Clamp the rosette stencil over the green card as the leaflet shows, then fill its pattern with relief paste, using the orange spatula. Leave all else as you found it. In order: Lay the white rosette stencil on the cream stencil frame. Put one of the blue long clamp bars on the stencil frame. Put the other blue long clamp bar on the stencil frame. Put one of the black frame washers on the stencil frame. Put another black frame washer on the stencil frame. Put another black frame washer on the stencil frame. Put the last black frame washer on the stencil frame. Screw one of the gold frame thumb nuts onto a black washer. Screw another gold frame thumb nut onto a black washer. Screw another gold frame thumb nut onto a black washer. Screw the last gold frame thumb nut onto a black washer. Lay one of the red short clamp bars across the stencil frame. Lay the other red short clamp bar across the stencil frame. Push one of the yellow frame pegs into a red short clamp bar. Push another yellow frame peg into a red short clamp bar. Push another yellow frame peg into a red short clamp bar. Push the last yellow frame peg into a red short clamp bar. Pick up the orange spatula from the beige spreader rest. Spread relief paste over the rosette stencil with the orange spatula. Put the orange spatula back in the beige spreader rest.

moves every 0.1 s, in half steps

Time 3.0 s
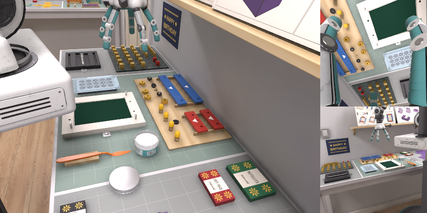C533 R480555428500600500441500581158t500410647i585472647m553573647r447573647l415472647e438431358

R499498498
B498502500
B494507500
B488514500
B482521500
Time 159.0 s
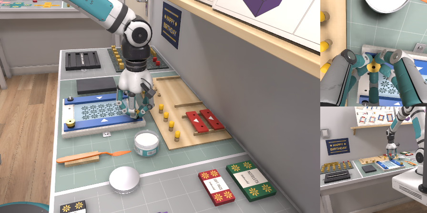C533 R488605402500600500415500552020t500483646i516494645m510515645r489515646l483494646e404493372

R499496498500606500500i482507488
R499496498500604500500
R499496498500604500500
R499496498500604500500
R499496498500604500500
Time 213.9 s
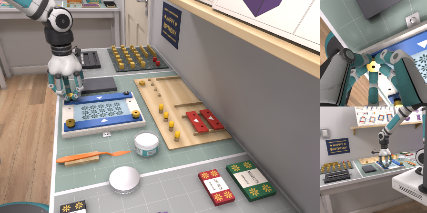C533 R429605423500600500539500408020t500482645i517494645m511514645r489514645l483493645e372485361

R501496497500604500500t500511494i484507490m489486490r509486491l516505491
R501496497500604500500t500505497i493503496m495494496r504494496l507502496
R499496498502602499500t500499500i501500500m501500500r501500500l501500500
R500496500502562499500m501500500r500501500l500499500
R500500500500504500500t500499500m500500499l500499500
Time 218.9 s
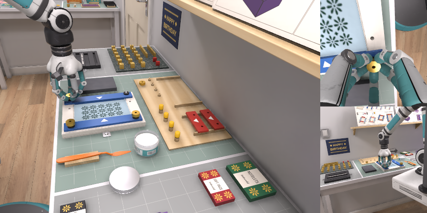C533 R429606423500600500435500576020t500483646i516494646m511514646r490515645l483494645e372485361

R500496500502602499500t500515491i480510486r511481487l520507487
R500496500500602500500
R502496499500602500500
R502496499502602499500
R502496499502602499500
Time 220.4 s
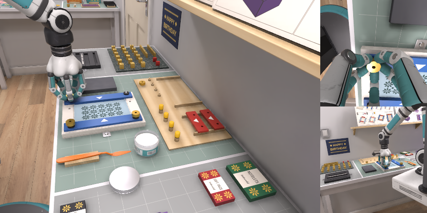C533 R429606423500600500580500440020t500483646i516493646m512513646r491516646l482497645e372485362

R501496497500602500500
R501496497500602500500i482513487m483486487r506477487l522500487
R499496498500604500500i484515488m481489488r504476487l524496487
R499496498500604500500i485516488m479491488r504475486l524493487
R499496498500604500500i485517488m478492488r503475486l524491487
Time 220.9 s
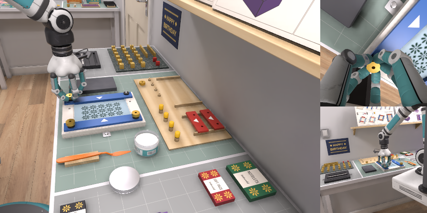C533 R429606423500600500496500400019t500483645i514492645m515509645r493517645l482501645e372485362

R499496498500602500500
R499496498500570500500i485519488m476493488r502475487l525489487
R499496498500530500500t501515491m475494487r502475486l525488487
Rt501515491i487520488m474495487r501473486l526490486
R495496497500502500500t501513492i489520489l521505487
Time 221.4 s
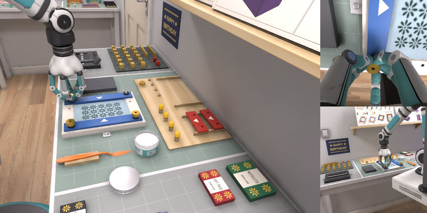C533 R430606423500600500448500414018t500485644i513497644m512510644r491519646l492484642e373485362

Rt501510494i491511492m483491489r507476486l511515491
Rt500504498i496502498m493496496r503490496l505506497
Rt500501500i500492502m502498500r501501500l500501500
Rt500500499m503498500r500501500l499501500
R494498500t500500499i499494500m502498499r499501500
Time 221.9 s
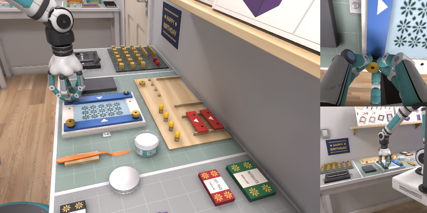C533 R430605423500600500448500415022t500482646i517500645m513513646r492520646l491483643e372485362

Ri499497499m501499499l498501500
Rt500499499i499496499m501500499r498502500l498500499
Rt500495500i504494499m503505499r496504500l493501500
Rt500494501i506493500m502508500r495502500l491501502
Rt500494501i508494501m501508501r496500500l491506503
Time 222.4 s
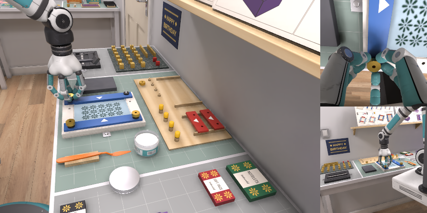C533 R429605423500600500448500415032t500477645i521492645m516516645r488523646l483484644e372485361

Rt500498501i503499502m499504502r498498500l494507503
R501496497i500501501m498501501
R501490497l498504501
R499480498
R499472498i500501500
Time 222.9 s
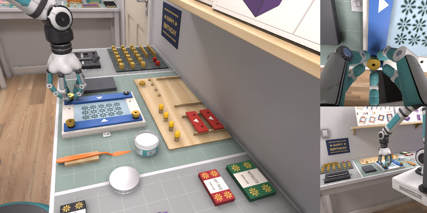C533 R429603423500600500448500415034t500475646i523491646m515520646r486521646l476492647e371485360

R507466502500498500500
R515466508500496500500
R529474520500492500500
R546484532500488500500
R562496543500482500500
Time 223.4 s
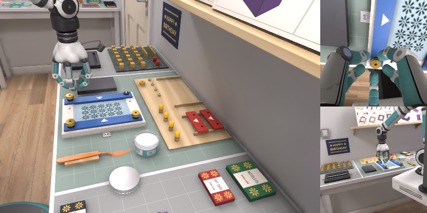C533 R435596427500600500453500412034t500475646i524492646m515520646r486521646l476492647e373485363

R573504552500478500500
R579506557500476500500
R581506558502474499500
R581508556502472499500
R581508556501470497500
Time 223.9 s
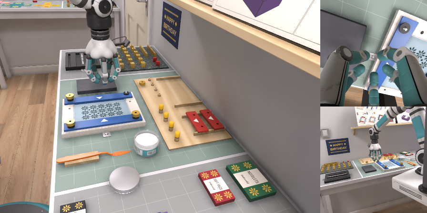C533 R457598443499600500475499403034t500475646i524492646m515520646r486521646l476492647e392490380

R579506557501470497500
R579506557502472499500
R579508557502472499500
R578508555501472497500
R568512548501476497500
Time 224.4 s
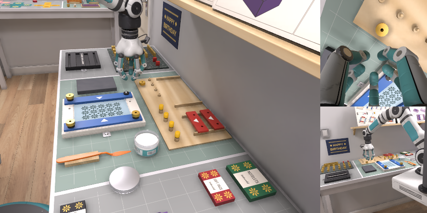C533 R479601460500600500503500400034t500475646i524492646m515520646r486521646l476492647e409502395

R556516539502482499500
R540520527500488500500
R524522516500492500500
R510516505
R502510499
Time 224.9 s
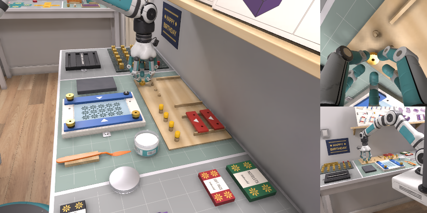C533 R489606467499600499514500401034t500475646i524492646m515520646r486521646l476492647e417512402

R499506496501500497500
hold
hold
R499498498
hold
R497504499
